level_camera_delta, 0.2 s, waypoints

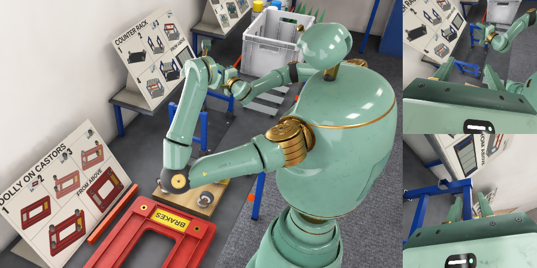R 76 822 1399, -50 2 87, 0 -100 2, 36. L 6 627 1026, 0 57 82, 92 32 -22, 70. Base. Camera 1074, 1 64 76, 100 -1 0

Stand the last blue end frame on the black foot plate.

R518458481499500502499 L472531482492501499460 B500500500
